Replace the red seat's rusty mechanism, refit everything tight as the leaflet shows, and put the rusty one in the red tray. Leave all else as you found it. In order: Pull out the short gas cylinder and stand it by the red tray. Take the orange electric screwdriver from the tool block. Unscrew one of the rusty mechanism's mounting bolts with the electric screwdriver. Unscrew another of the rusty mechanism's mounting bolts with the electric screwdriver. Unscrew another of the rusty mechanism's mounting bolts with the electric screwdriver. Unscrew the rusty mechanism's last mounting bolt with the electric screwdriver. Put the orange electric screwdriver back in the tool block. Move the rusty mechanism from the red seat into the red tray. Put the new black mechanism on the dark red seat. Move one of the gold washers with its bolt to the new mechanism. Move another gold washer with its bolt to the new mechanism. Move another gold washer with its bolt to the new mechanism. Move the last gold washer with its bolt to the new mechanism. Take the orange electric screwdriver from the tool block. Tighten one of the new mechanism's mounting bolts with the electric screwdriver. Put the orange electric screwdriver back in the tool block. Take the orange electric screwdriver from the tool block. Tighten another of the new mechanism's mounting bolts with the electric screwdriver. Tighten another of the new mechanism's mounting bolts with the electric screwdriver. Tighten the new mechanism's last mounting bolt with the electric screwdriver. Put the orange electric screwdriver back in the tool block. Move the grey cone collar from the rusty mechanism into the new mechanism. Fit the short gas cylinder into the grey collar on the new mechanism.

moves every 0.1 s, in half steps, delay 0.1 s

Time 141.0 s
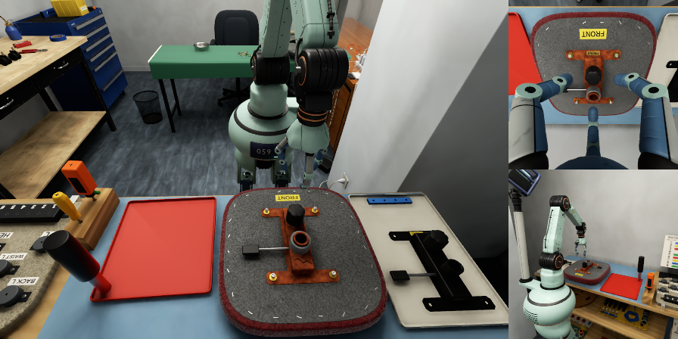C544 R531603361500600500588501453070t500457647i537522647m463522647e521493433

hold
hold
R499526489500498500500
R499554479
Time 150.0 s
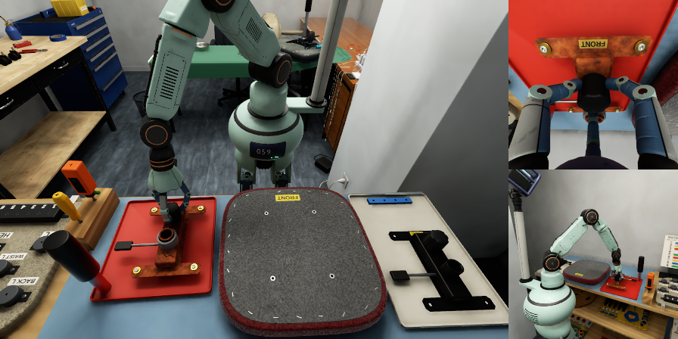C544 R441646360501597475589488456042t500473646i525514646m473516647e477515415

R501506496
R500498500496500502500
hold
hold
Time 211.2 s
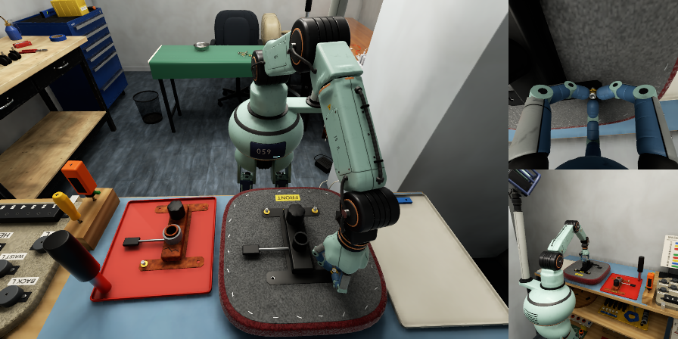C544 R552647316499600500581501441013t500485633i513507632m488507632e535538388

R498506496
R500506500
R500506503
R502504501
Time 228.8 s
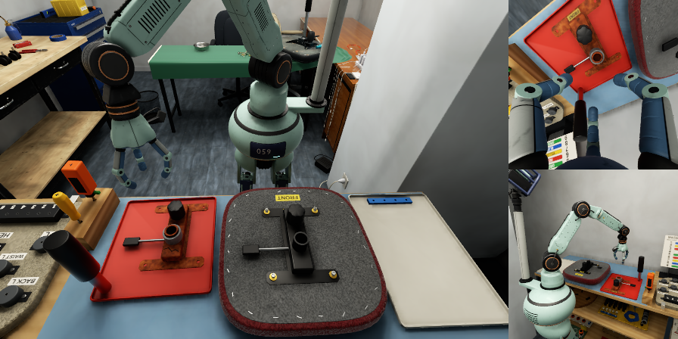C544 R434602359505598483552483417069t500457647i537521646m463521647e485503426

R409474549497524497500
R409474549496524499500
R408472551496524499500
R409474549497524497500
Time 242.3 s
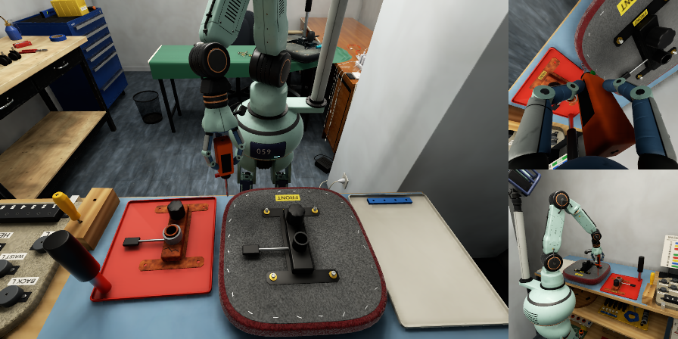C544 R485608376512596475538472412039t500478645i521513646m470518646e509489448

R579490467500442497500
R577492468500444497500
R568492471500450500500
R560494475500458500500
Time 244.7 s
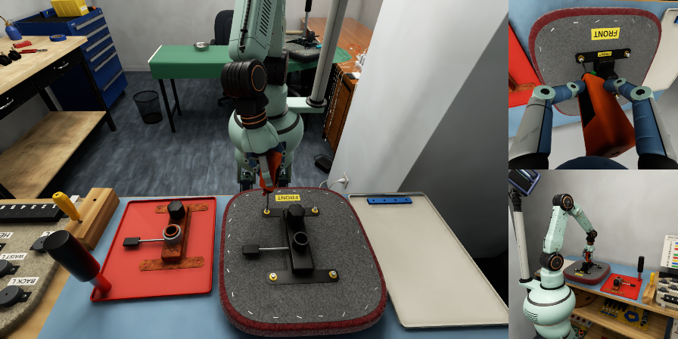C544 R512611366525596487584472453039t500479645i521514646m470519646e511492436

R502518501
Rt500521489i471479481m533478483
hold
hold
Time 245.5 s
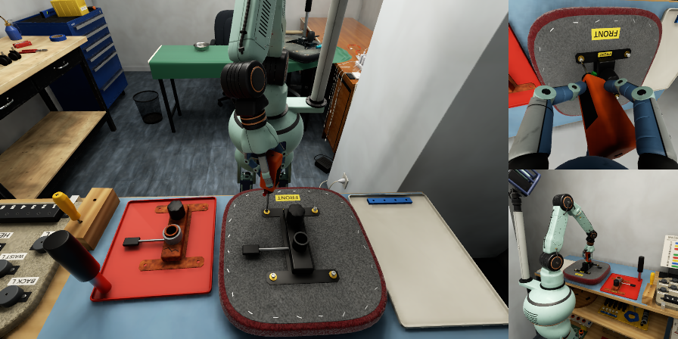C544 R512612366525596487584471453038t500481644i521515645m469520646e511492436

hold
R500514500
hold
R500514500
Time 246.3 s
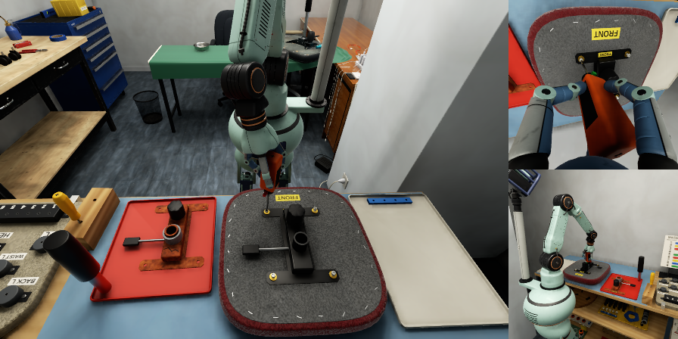C544 R512612366525596487584471453038t500481644i521515645m469520646e511492436

hold
R500514500
hold
R502514501
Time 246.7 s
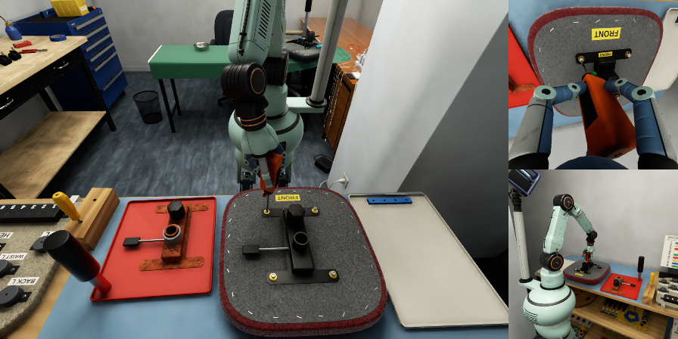C544 R512612366525596487584471453038t500481644i521515645m469520646e511492435

hold
R500514500
R500514500
hold
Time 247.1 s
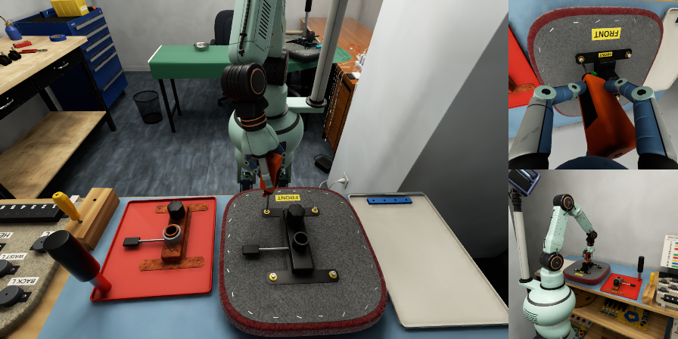C544 R512613366525596487584471453038t500481644i521515645m469520646e511493435

R502514501
hold
R502514501
R500514500
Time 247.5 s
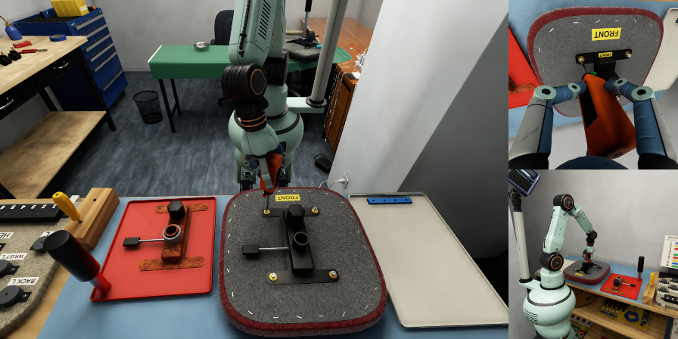C544 R512613366525596487584471453038t500481644i521515645m469520646e511493435

R500514500
hold
R502514501
hold
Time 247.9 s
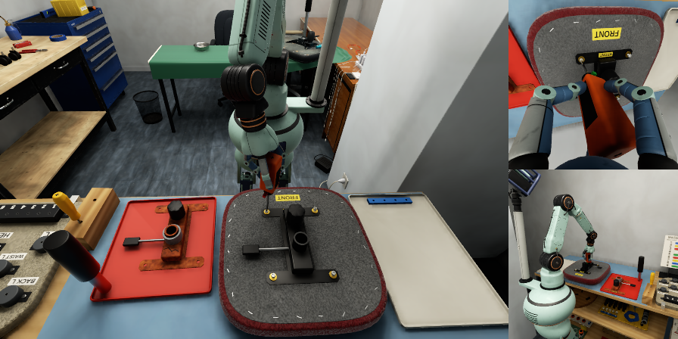C544 R512613366525596487584471453038t500481644i521515645m469520646e511493435

R502514501
hold
R500514500
Ri468483481m530477484
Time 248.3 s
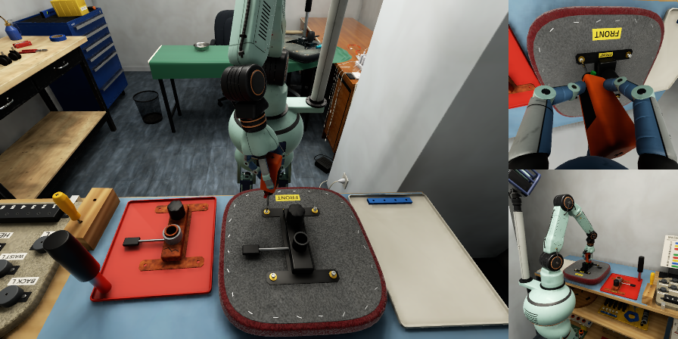C544 R512613366525596487584471454038t500480644i525511645m474522646e511493435

R503514503
Rt500518490i460492479m520476486
R502514501
Ri460493480m520475486
Ri463489481m522476485
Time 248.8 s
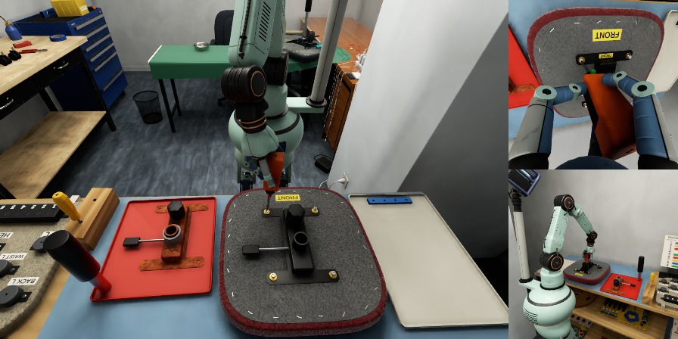C544 R512614366525596488584472454035t500483643i529506645m479522644e511493434

hold
hold
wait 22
R501508498500494500500
R501502498500486500500
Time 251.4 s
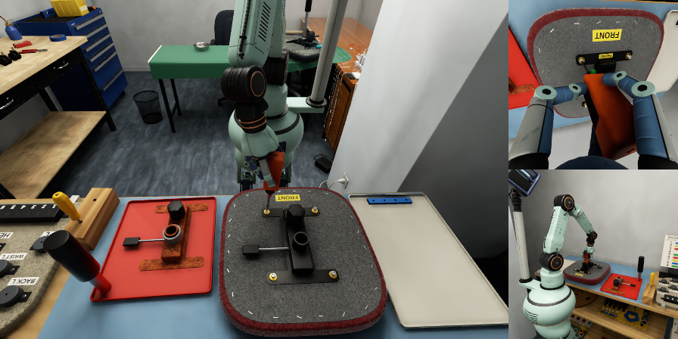C544 R512614366525596488584472454035t500482643i529506645m480522644e511493434

R498498499500482500500
R498496499500480500500
R498496499500478500500m524481486
R498496499500474500500
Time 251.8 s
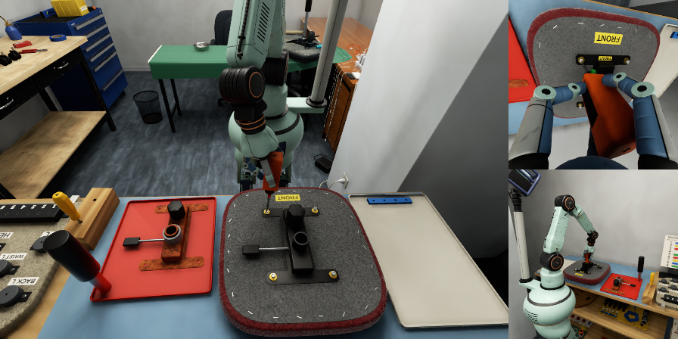C544 R512613366527596491590472466035t500481644i527507645m477518645e510494433

R498494499500472500500t500521489i466487481m527484485
R498496499500472500500
R498496499500474500500
R498496499500474500500i466485481m528485485
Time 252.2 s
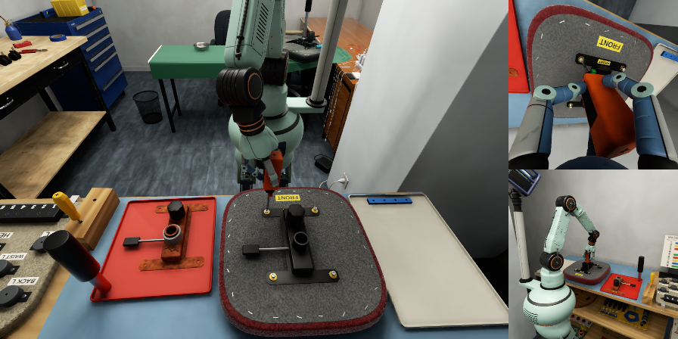C544 R512612366528596497595472484035t500481644i527508645m476518645e510494431

R500496497500474500500
R500496497500478500500
R500498500500486500500
hold
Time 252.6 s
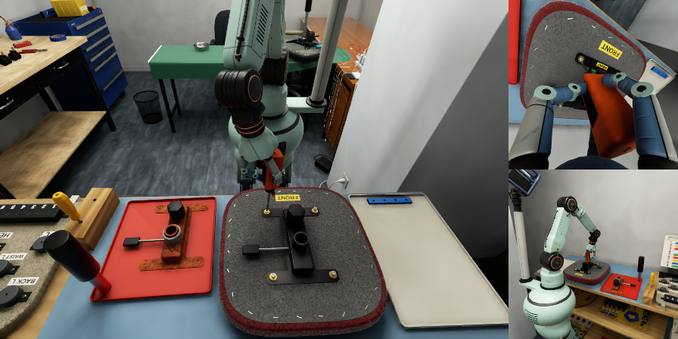C544 R511612365528596502596472502035t500481644i528507646m478520645e509495429

Ri466485480m527484485
hold
R500496500
R500482500
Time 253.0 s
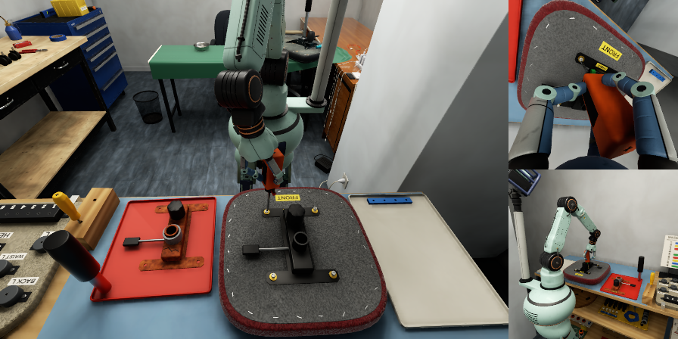C544 R511612365528596502596472505035t500481644i528506646m479521645e510496429

R500468500
R499466502
R499474502m524483486
R498484499
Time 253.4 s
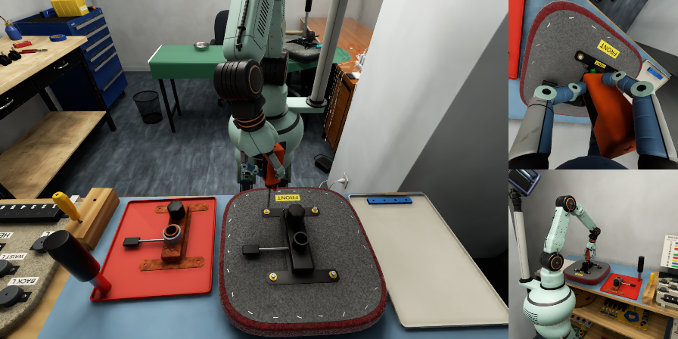C544 R511607365528596502596472505035t500481644i529505646m480521645e510494432

hold
R500498500
hold
R502498501500502500500
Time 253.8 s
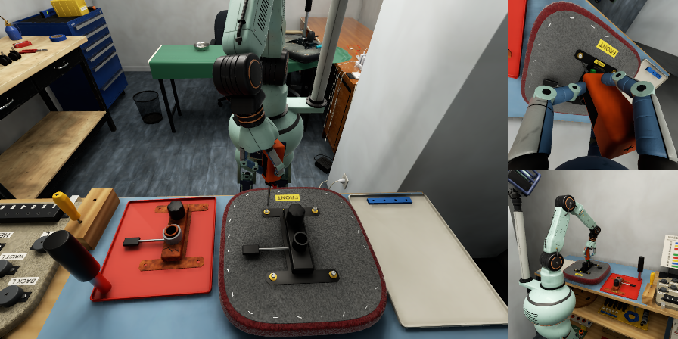C544 R511605365528596502596472505035t500481644i529505646m479521645e510494432

R502500501500510500500
R499502502501518498500
R499504502501524498500
R500504503500528500500
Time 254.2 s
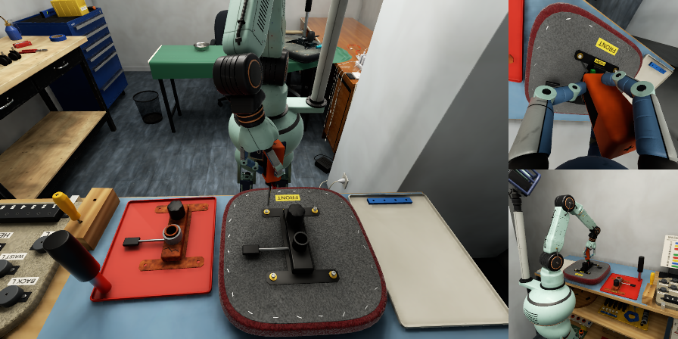C544 R511605365528596500596472495035t500481644i529505646m479521645e510493433

R502502504500530500500
R503502503500532500500
R502504501500532500500
R500504503500530500500
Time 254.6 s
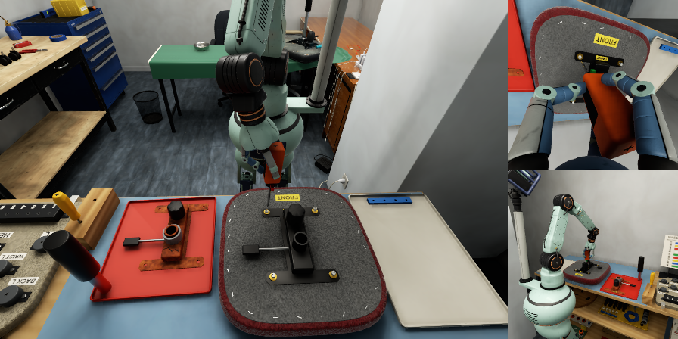C544 R512606366527596494592472473035t500481644i529505646m479521645e511492435

R500502503500526500500
R502500501500522500500
R502500501500518500500
R502500501500512500500
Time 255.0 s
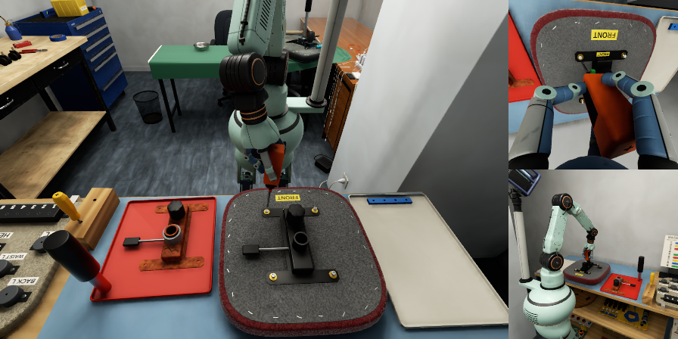C544 R512607366525596489586472456035t500481644i529505646m479521645e512492438

R499500502500506500500
hold
R500498500
Rt500520488i465486480m524484487
hold
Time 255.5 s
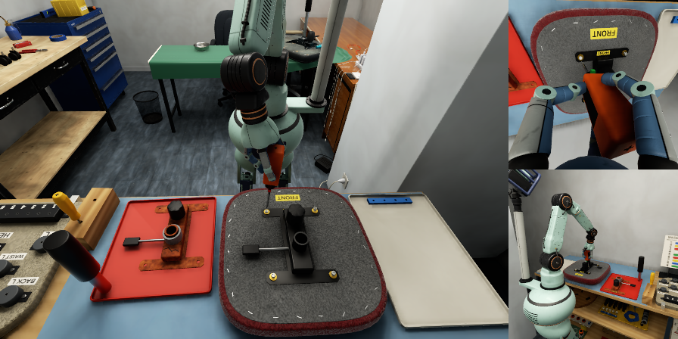C544 R512608366525596488584472453035t500481644i529505646m479521645e512491438

hold
R494504501503498497500
R489510501505498491500
R487512500505498491500
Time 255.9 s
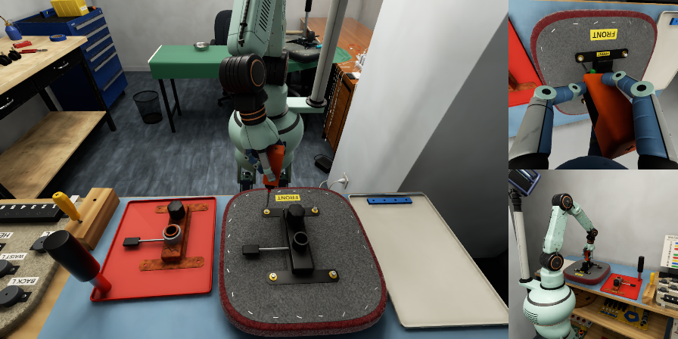C544 R511608366527596489584471453035t500482644i529505646m480522644e511492437

R490508499504498495500
hold
R499500502501500498500
hold
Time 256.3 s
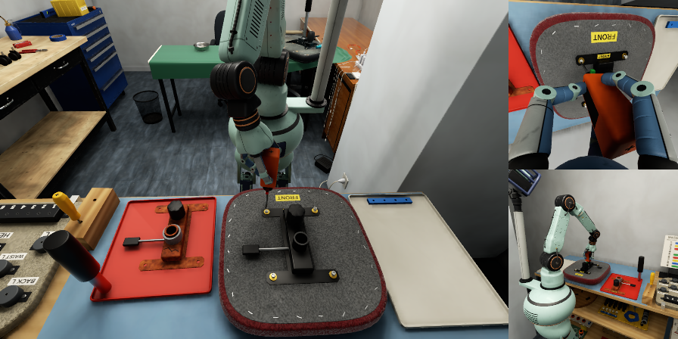C544 R510610366530595492583470453035t500482644i529505646m480522644e509493434

hold
R498500499
R498504499
R500506497500500497500
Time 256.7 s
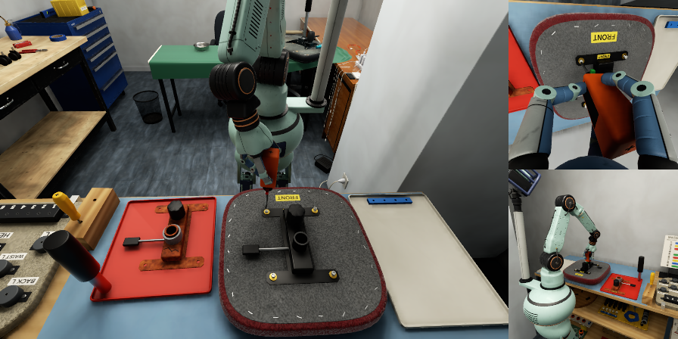C544 R510611366530595492583469453035t500482644i529505646m480522644e509493434

R500506497
R500506497
R501504498
R503504497
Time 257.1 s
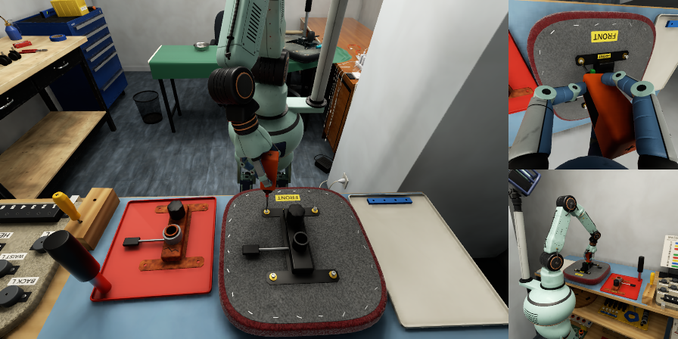C544 R510612365532595492583468453035t500482644i529505646m480522645e508494432

R501506498
R500508500
R499510502
R499514502i464487479m522482487
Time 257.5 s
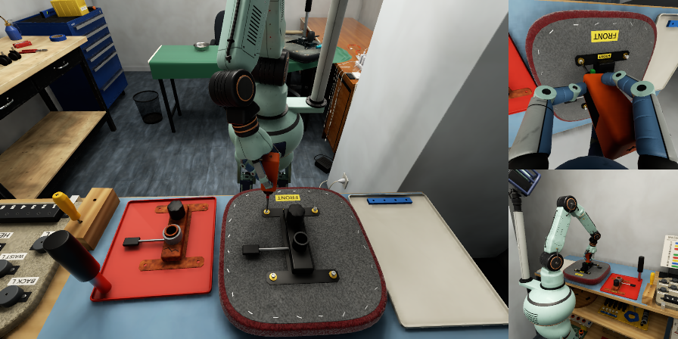C544 R510613365532595492583468453035t500482643i529505645m481523644e508495431

R500516500
R500516500t500517491i463489481m521478488
R502514501502500501500i462492482m517475489
Ri460495482m512471490
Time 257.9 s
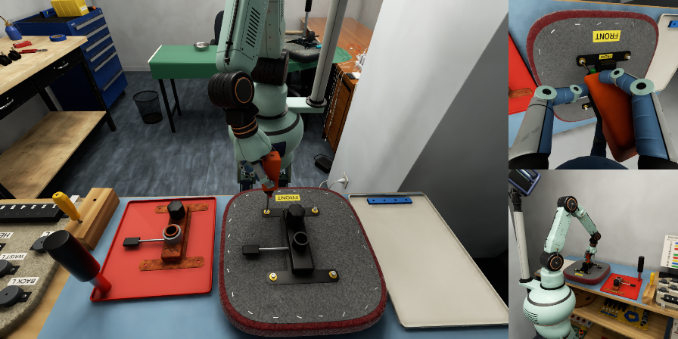C544 R509614365531595492583469454035t500485641i531499643m488528643e508495430

Ri460498483m510469490
Ri459499482m509468489
Ri459500482m509467489
Ri458501482m509466489
Rm508465489
Ri457502481m508465488
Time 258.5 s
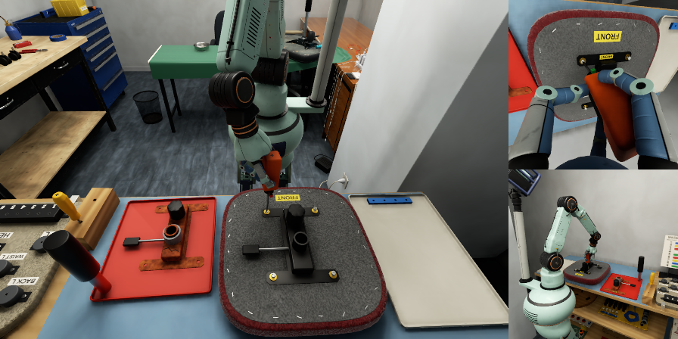C544 R509614365531595492584469456034t500486641i530498643m487527643e508495430

hold
Rt501515492i456504481m509465487
hold
Rt501515493i455505481m509464487
hold
R503508500501498498500t501515492i454506480m509463486
R504502498501490498500t501515492i454507480m509462486
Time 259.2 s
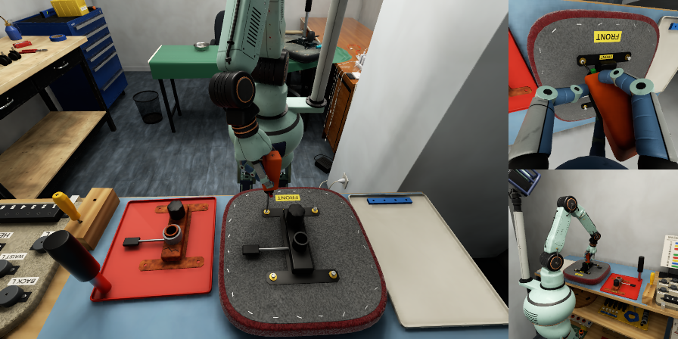C544 R509614365531595492584469456033t500486641i530499644m486525644e508495430

R503500497504484498500t501515492
R503498497504482498500t501516491i454508479
R501496496501480498500t501516491
R499496494501478498500t501517491i455507479m514467485
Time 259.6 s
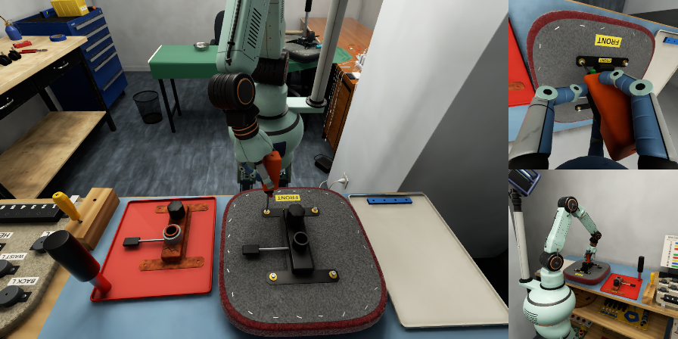C544 R510614365532595497590469468032t500484643i528501644m481521645e508496428

R498496496503478500500t501517491
R498496496503478500500t501517490m519470484
R500494497501478498500t501517491i458503479m521472484
R500494497501476498500t501516491i459501479m523474484
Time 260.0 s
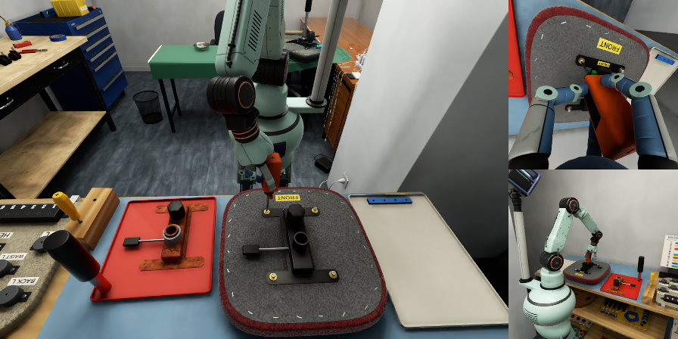C544 R510613364532595503594469486032t500484643i525506645m475517645e508497426

R500494497503478500500t501516491i461499479m526477484
R500492497504482501500t501517491m528479484
R500492500503490500500t501516491i463496479m530482484
Rt501516491i464494479m531484484
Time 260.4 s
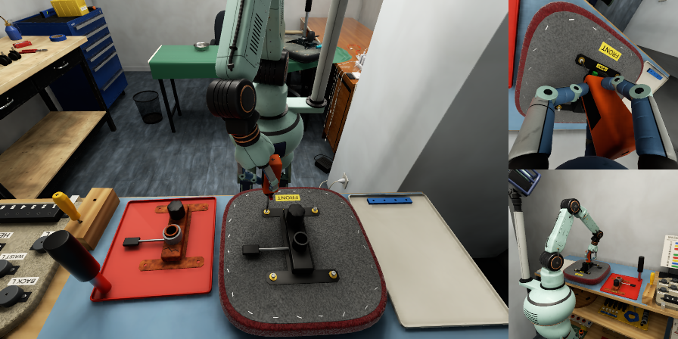C544 R510613363531595509595469504032t500484643i522509646m471513645e508499423

Ri465493479m533486484
hold
R499494502503498500500i466491479m533488484
R500494500503484500500
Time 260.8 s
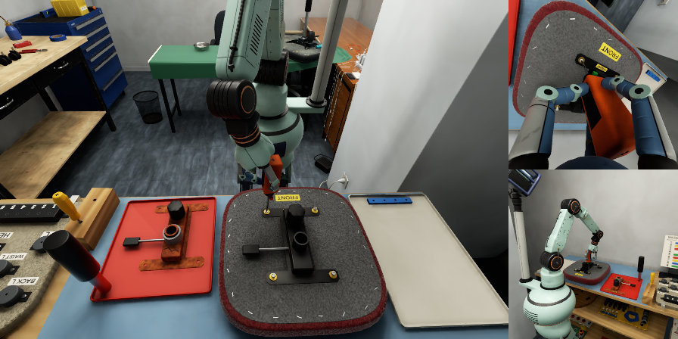C544 R510613363531595509595469505032t500484643i522509646m471513645e508499423

R501496498503474500500t500515491i466489478m534489484
R501502498503480500500t500514492m535490483
Ri467487478m536491482
R499498502502500501500
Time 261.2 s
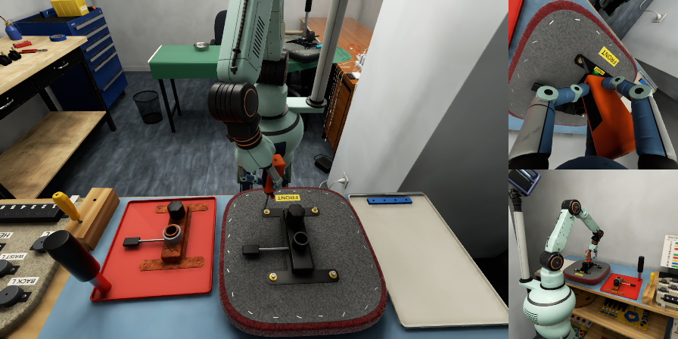C544 R510613363529594514593468518031t500485643i523509646m471515646e508500421

Rt499513493i466487478m536490482
R500498500t499513493m536488481
hold
hold
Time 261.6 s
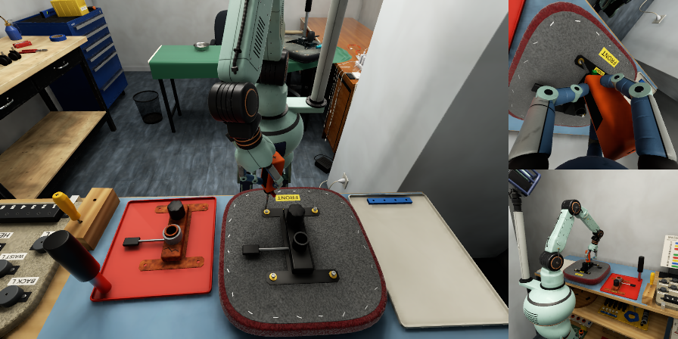C544 R510613363529595515593469517032t500485643i525505646m476520645e508500421

R501500498498500499500
Rt499512494i463491478m532486482
hold
hold
R506474499498502499500
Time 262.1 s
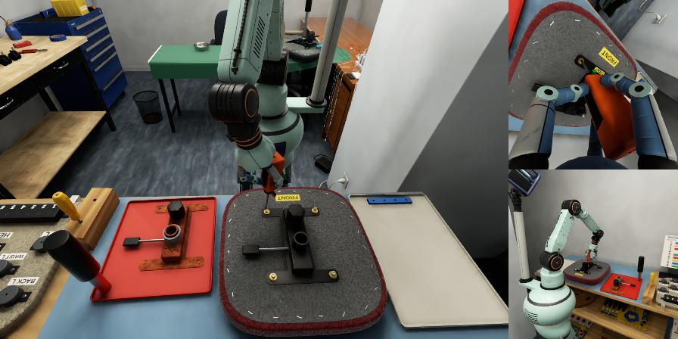C544 R510613363529595515593469517032t500485643i526505646m477520645e508500421

R516450500498508499500t499511494m533486481
R535456505500518500500
R552478507500528500500
R560488506500534500500t499511494i461494478m529483483
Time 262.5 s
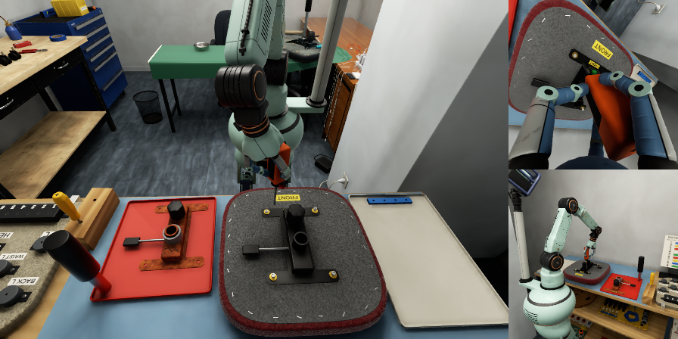C544 R516606364530595511595469508032t500485643i527502645m481523644e510497426

R565488507500534497500
R566488508500534497500t499511494i460496478m527481483
R563490508500534500500
R562496507500534500500
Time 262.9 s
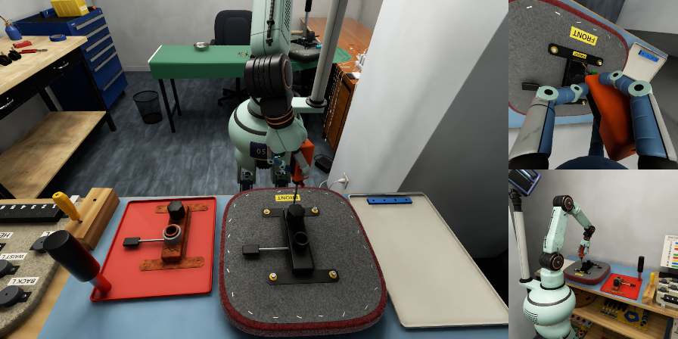C544 R530604365532595503594469483032t500485643i528502645m481523644e515494432

R562502507500534497500
R555508506500530497500
R547510506498526499500t499511495i460497478m528481483
R537510505500520500500
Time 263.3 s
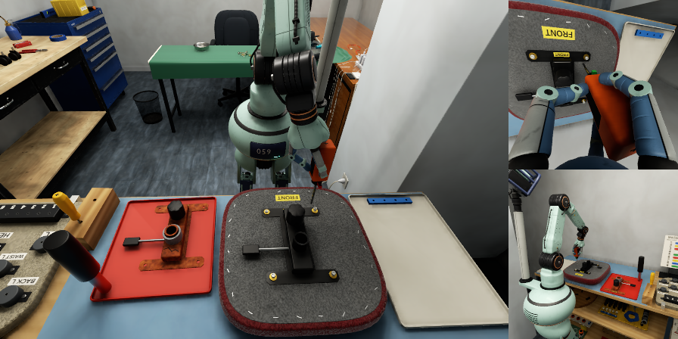C544 R543605366532595495587469461032t500485643i527502645m480523644e518492437

R527508505501514498500
R513504503500508497500
Rt499511494i459498478m528481483
hold
